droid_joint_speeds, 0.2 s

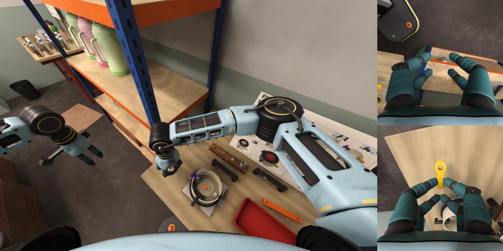R joints 85 2 -103 98 -95 79 -34, 330 75 72, -3 -2 -100, 65 -76 0, 8, tips 19 -11 131, 19 13 131, -19 6 130, -19 -7 130. L joints 63 94 -72 124 86 -81 -89, 357 387 126, 0 0 -100, 49 87 0, 32, tips 19 24 131, 19 -24 131, -19 -24 131, -19 24 131. Torso joints 723. Base. Camera 130 2 598, 64 0 -77, 0 -100 0

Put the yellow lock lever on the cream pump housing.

[0.17, 0.27, 0.12, 0.19, 0.14, 0.11, -0.64, 1.00, 0.000, 0.000, 0.000, 0.000, 0.000, 0.000, 0.000, 0.000, 0.000, 0.000, 0.000, 0.000, 0.00, 0.00, 0.00, 0.00, 0.00, 0.00, 0.00, 0.72, 0.000, 0.000, 0.000, 0.000, 0.000, 0.000, 0.000, 0.000, 0.000, 0.000, 0.000, 0.000, 0.000, 0.000, 0.000, 0.00]
